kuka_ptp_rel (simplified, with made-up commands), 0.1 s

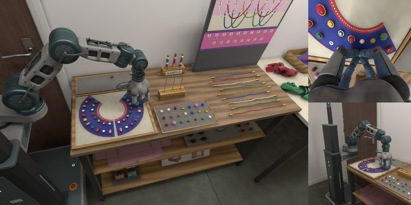R joints 104 -18 41 77 0 61 -52, 53 -630 37, 0 -1 -100, 83 -56 0, 8, tips 0 -13 157, 13 0 157, 0 13 157, -13 0 156. Torso joints 541. Base. Camera -612 -480 787, 63 -23 -74, -26 -96 7

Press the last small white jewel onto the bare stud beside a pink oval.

PTP_REL {A1 -0.15, A2 0.07, A3 -0.90, A4 -0.22, A5 -0.02, A6 1.07, A7 -0.41}
GRIP(11.4)
SET_thumb({thumb_x 0.0, thumb_y -2.3, thumb_z -0.2})
SET_index({index_x 2.2, index_y 0.0, index_z -0.3})
SET_middle({middle_x 0.0, middle_y 2.3, middle_z -0.2})
SET_ring({ring_x -2.2, ring_y 0.0, ring_z 0.1})
